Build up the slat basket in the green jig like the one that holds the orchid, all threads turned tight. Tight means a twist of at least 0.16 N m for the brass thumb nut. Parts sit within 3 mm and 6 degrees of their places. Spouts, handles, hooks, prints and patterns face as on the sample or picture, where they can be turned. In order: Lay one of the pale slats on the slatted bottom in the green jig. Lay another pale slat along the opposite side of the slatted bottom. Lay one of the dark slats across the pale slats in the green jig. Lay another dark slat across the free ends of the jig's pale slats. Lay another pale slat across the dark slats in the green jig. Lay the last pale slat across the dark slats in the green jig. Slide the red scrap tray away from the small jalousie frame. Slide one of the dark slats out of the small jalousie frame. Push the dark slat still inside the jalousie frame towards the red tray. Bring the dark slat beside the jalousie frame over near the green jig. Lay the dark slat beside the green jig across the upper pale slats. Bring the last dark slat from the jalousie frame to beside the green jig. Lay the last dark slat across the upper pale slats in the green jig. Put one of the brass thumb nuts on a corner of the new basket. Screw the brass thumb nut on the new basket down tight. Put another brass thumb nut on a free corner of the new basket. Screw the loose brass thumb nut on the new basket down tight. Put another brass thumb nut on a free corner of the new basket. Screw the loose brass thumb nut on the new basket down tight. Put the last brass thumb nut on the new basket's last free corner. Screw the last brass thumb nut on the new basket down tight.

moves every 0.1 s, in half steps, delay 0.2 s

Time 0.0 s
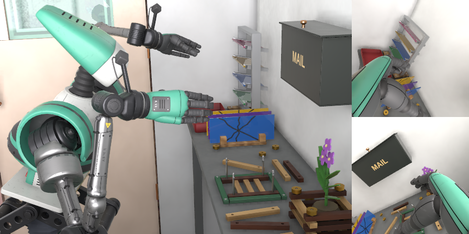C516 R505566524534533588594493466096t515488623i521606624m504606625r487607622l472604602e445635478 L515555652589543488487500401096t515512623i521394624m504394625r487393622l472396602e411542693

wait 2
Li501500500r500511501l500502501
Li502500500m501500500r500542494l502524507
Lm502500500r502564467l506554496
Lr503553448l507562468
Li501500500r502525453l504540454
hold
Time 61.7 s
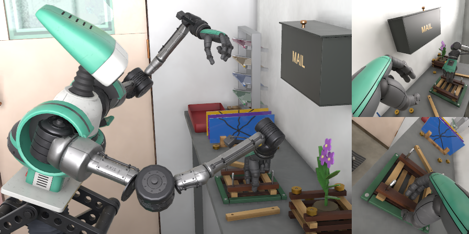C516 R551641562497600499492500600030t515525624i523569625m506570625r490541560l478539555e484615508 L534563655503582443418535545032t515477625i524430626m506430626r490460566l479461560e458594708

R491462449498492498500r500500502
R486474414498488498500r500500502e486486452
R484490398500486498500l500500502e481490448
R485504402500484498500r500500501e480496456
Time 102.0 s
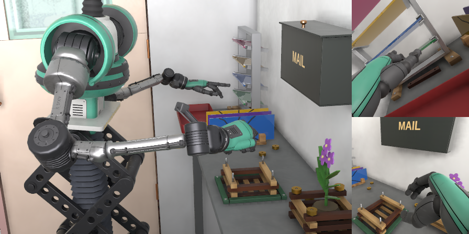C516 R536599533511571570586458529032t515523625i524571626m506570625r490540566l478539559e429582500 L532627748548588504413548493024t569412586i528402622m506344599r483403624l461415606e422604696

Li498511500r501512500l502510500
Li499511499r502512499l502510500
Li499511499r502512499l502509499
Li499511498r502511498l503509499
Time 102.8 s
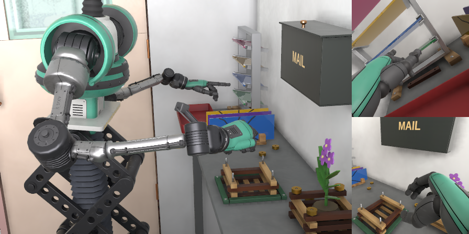C516 R536599533511571570586458529032t515523625i524571626m506570625r490540566l478539559e429582500 L532627748548588504413548493011t569412586i524430620m506343598r487432621l467439605e422604696

Li500501500r500501500l500499500
Lt499499500i500501500m500501501r500502500l500501500
Lt496498499i500502499m500501502r500503499l500501500
Lt496497499l501503499
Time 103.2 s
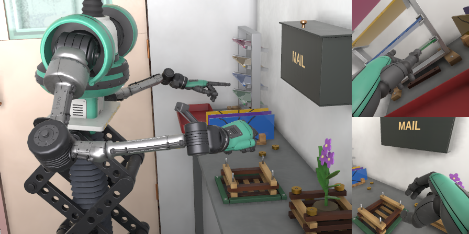C516 R536599533511571570586458529032t515523625i524571626m506570625r490540566l478539559e429582500 L532627748548588504413548493007t569412586i523437618m506344599r487439619l468443603e422604696

Lm500501502
Lt496497499i499502499r500502499
hold
hold
Lt498499499i500501500m500501501
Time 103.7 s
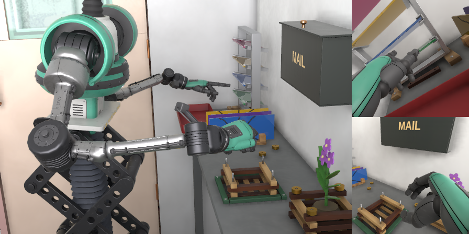C516 R536599533511571570586458529032t515523625i524571626m506570625r490540566l478539559e429582500 L532627748548588504413548493000t563408585i522441616m506345601r487444617l470445602e422604696

Lt498499499
Lm500501501
Lm500502502
Lt499500500m500502502
Lm500503503
Lm500503503
Lm500503504
Lm500504504
hold
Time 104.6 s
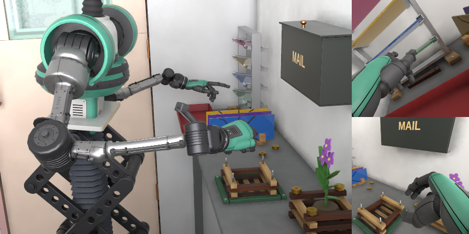C516 R536599533511571570586458529032t515523625i524571626m506570625r490540566l478539559e429582500 L532627748548588504413548493000t560407584i522442616m506350606r487444617l470445602e422604696

hold
Lm500503502
Lm500503503
Lm500504503
Lm500504504
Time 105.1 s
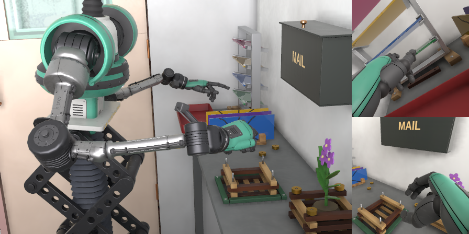C516 R536599533511571570586458529032t515523625i524571626m506570625r490540566l478539559e429582500 L532627748548588504413548493000t560407584i522442616m506356611r487444617l470445602e422604696

hold
Lm500504503
hold
hold
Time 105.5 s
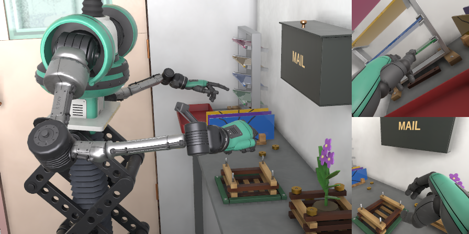C516 R536599533511571570586458529032t515523625i524571626m506570625r490540566l478539559e429582500 L532627748548588504413548493000t560407584i522442616m506360615r487444617l470445602e422604696

Li500499500m500502502r500499501
Lt503501501i502487505m500507504r499487505l497490503
Lt506503502i505465507m500515508r496463508l494479504
Lt507504502i506456504m500519509r495453504l491468502
Lt506505502i504469500r496467500l493476500
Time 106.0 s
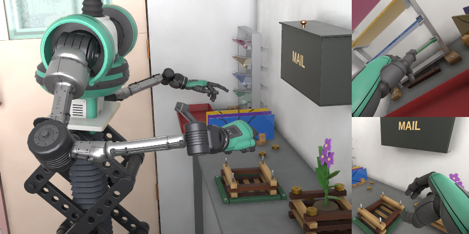C516 R536599533511571570586458529032t515523625i524571626m506570625r490540566l478539559e429582500 L532627748548588504413548493000t562408585i524428621m506369620r486431622l467436605e422604696

Lt504503500i503479496r498478496l495484498
Lt502502501l498491498
Lm500501500l499494499
hold
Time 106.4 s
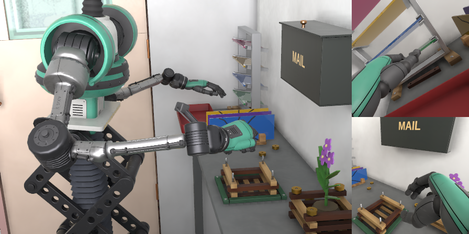C516 R536599533511571570586458529032t515523625i524571626m506570625r490540566l478539559e429582500 L532627748548588504413548493010t568412586i529392620m506383627r482392621l459410605e422604696

hold
L512512502499502504500
L524528503499502508500
L534538505498502512500
L538540505498502512500
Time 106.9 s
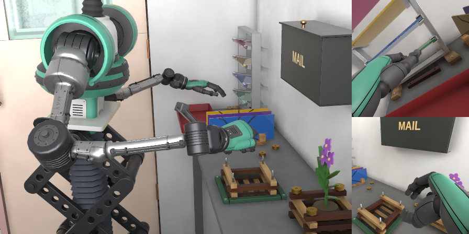C516 R536599533511571570586458529032t515523625i524571626m506570625r490540566l478539559e429582500 L535630749545589503411545494010t568412587i530390619m506383627r482390621l459407604e425604698

L542542506500502514500
L542542504500502514500e550498517
L544538504500502514500e554498515
L546534504500502512500
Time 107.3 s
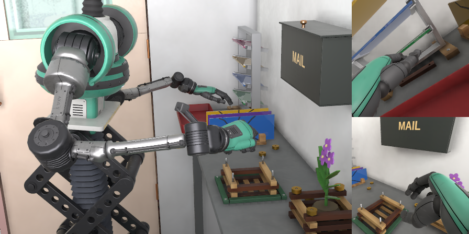C516 R536599533511571570586458529032t515523625i524571626m506570625r490540566l478539559e429582500 L543640750536593502407536495010t568412587i530390619m506383627r482390621l459407604e434603702

L542530506499500508500
L532524504
L518514500
hold
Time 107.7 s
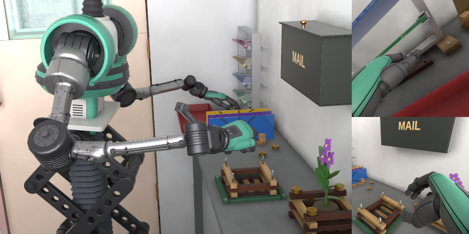C516 R536599533511571570586458529032t515523625i524571626m506570625r490540566l478539559e429582500 L551646751530595501405530495010t568412587i530390619m506383627r482390621l459407604e444602705

L500498500
hold
hold
L500504502
L502508502502500500500
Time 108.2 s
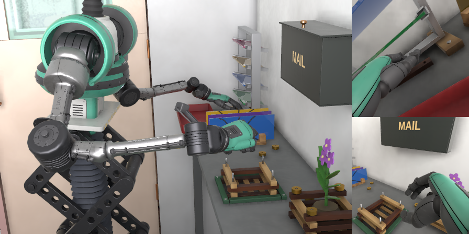C516 R536599533511571570586458529032t515523625i524571626m506570625r490540566l478539559e429582500 L552647751530595501405530495010t568412587i530390619m506383627r482390621l459407604e445602705

L502510500
L502510500
L500512500
L500512500
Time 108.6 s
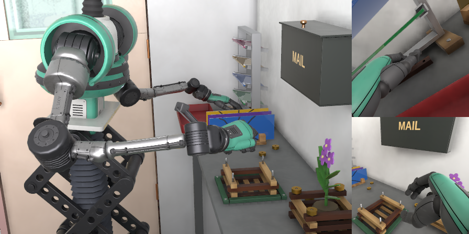C516 R536599533511571570586458529032t515523625i524571626m506570625r490540566l478539559e429582500 L552649751530595502405530495010t568412587i530390619m506383627r482390621l459407604e446602705

L500510500
L500508500
L500506500r500501500
hold
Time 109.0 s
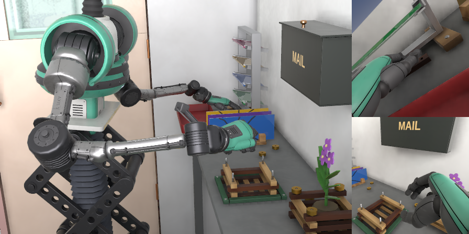C516 R536599533511571570586458529032t515523625i524571626m506570625r490540566l478539559e429582500 L552651751530595502405530495010t568412587i530390619m506383627r482390621l459407604e446602704

hold
Lr500502501
L498500500
L490502499
L480502499498500500500
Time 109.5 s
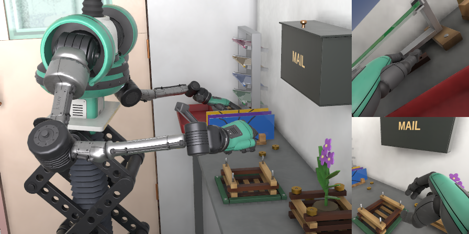C516 R536599533511571570586458529032t515523625i524571626m506570625r490540566l478539559e429582500 L552652751530595502405530495011t568412587i530390619m506383627r482390621l459407604e446602704

L476502499
L476500499
L476500497
L478498497
